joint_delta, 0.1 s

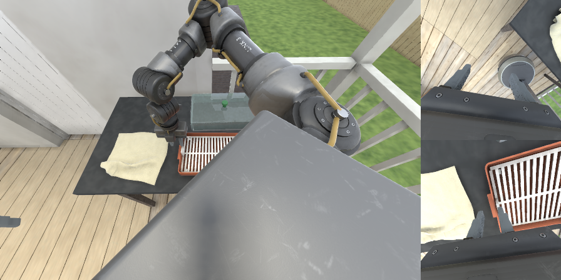R joints 101 26 -115 125 -68 -4 54, 418 -183 96, 1 0 -100, -74 -67 -1, 30. L joints 119 42 -126 109 -68 15 -46, 501 335 189, 0 0 -100, -32 -95 0, 86. Torso joints 733. Base. Camera 97 -50 615, 37 -39 -84, -73 -68 0

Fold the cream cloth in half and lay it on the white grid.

R495487502430503522449500 L459464533508504477722490 B500500500
